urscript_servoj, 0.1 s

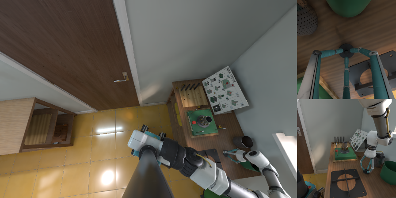R joints 49 104 -97 82 -68 46 -7, 217 -697 29, 0 0 -100, -91 42 0, 28, tips 0 -21 199, 18 10 200, -18 10 200. Torso joints 436. Base. Camera 30 8 1136, 34 15 -93, 39 -92 -1
servoj([0.8532, 1.8152, -1.6878, 1.4228, -1.1949, 0.8015, -0.1240])
rq_move(214)
set_thumb([0.000, -0.021, 0.199])
set_index([0.018, 0.010, 0.200])
set_middle([-0.018, 0.010, 0.200])
set_torso([0.436])
set_base([0.000, 0.000, 0.0000])

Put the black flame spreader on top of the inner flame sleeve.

servoj([0.8489, 1.8012, -1.7020, 1.4123, -1.1866, 0.7822, -0.1284])
set_index([0.017, 0.010, 0.199])
set_middle([-0.017, 0.010, 0.199])
set_base([0.000, 0.000, 0.0001])
